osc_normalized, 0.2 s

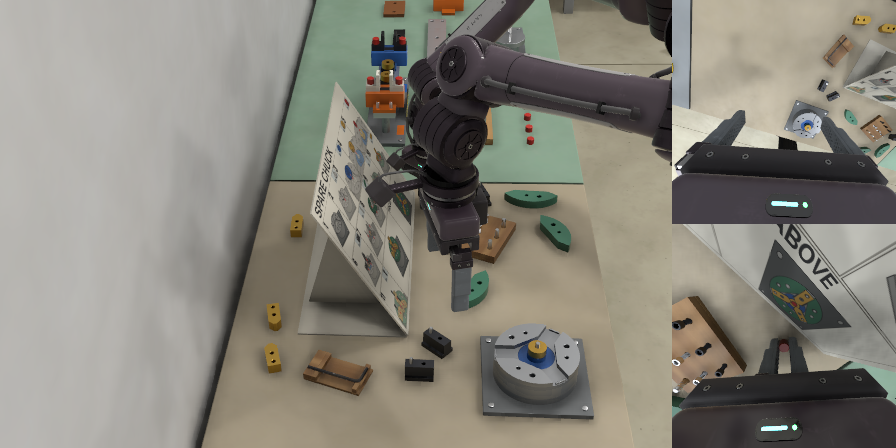R 377 -525 13, 0 0 -100, 55 -84 0, 14. L 506 80 367, 0 0 -100, 0 -100 0, 110. Base. Camera 757 979 1161, -10 -79 -61, -98 16 -5

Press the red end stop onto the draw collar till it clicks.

[-0.002, 0.001, 0.036, 0.000, 0.000, 0.000, 1.00, 0.000, 0.000, 0.000, 0.000, 0.000, 0.000, -1.00, 0.000, 0.000, 0.000]
